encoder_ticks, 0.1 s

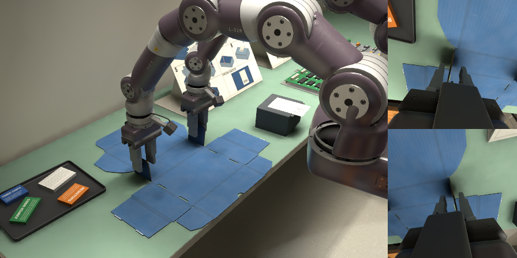R joints -19 59 16 73 0 32 29, 510 -39 53, 0 0 -100, -17 -99 0, 32. L joints -1 56 24 63 0 36 -7, 543 178 53, -1 0 -100, -15 -99 0, 38. Torso joints 773. Base. Camera -30 865 701, 44 -73 -52, -85 -52 0
1836,2715,2227,2884,2044,2411,2374,32,2033,2690,2321,2770,2047,2462,1965,38,773,0,0,2048

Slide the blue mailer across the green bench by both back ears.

1836,2714,2228,2886,2044,2409,2375,0,2033,2691,2320,2768,2046,2462,1964,0,773,0,0,2048
